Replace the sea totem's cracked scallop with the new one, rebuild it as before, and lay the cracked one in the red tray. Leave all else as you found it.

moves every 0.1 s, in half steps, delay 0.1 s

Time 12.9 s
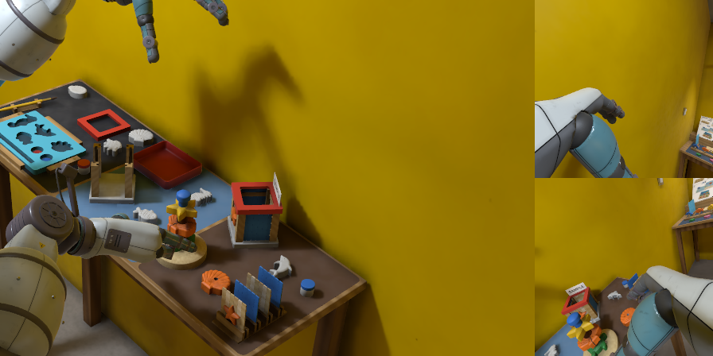C535 R474758560525560576595502468084t521486652i522625654m508555593e422735415 L481684614554556437417548471119t521514652i534370654m509370654e352747622

L508448388526524502500e544432581
L499462393527522504500e538426579
L489478400528520506500e533424577
L483490410527518509500e529420575
L479504423528516510500e523418571
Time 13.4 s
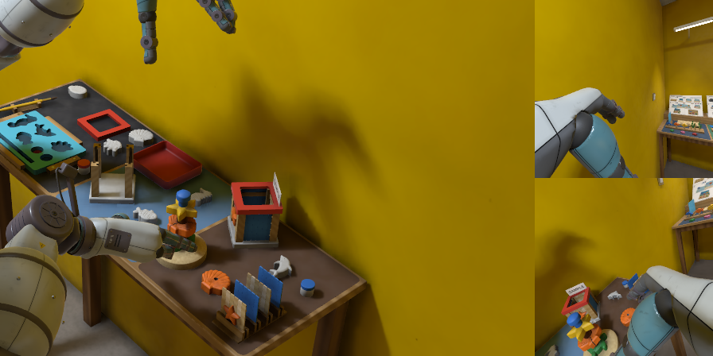C535 R474758560525560576595501468084t521486652i522625654m508555593e422735415 L482673586540573444412548501119t521514652i534370654m509370654e363729642

L473512435528514510500e518414570
L469524448526512511500e509414565
L466534461527510513500e503414562
L465536475525506514500e498414557
L461540486525504514500e492416554
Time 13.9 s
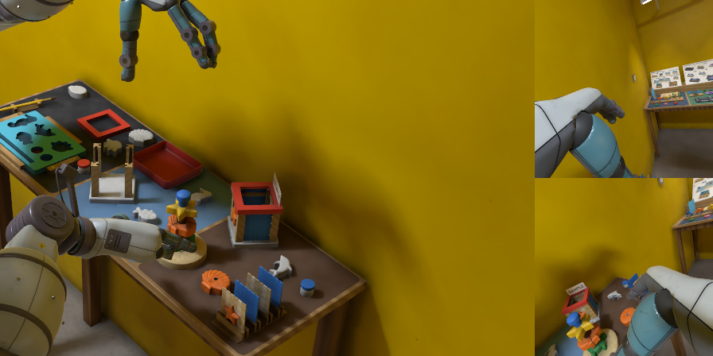C535 R474758560525560576595502468084t521486652i522625654m508555593e422735414 L475678571526588461409536521119t521514652i534370654m509370654e367708659

L462546497523502513500e487422549
L462542506523500513500e485424546
L463542515521498514500e483428540
L463540519518498513500e480432535
L463540524515496512500e475438531
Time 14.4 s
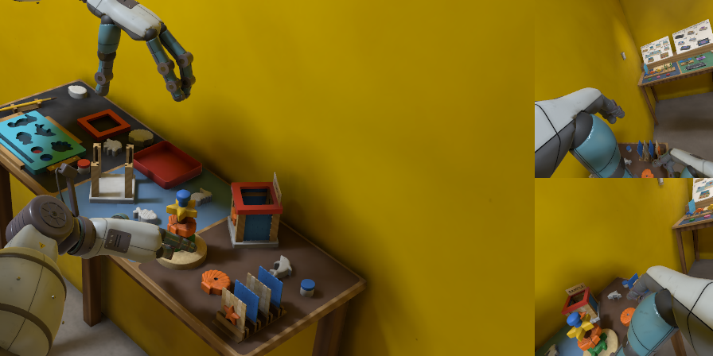C535 R474758560525560576595502468084t521486652i522625654m508555593e422735414 L465690572515597480406520528119t521514652i534370654m509370654e364688672

L465536527514494511500e475444526
L467530528514494511500e476448524
L469528527512496510500e478454518
L473524525509496509500e479460515
L474522524509494509500e480468515
